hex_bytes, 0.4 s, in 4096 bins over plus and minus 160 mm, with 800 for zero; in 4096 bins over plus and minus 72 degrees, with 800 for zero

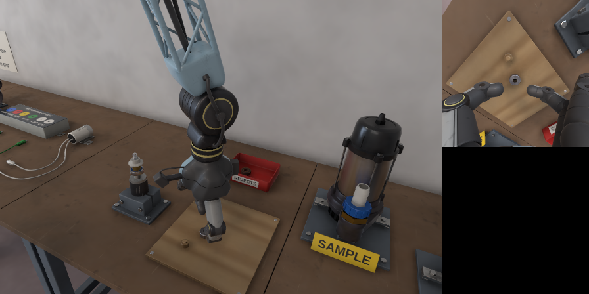R -19 465 481, -1 100 3, -30 -3 95, 42, tips 0 -34 158, 30 123 159, 0 32 160, -30 125 157. Camera 1274, 1 50 87, 100 -3 0

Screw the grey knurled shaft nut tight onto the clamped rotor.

8078098BB800800800C4C80082A7F88008008008007DD7F58007F380E
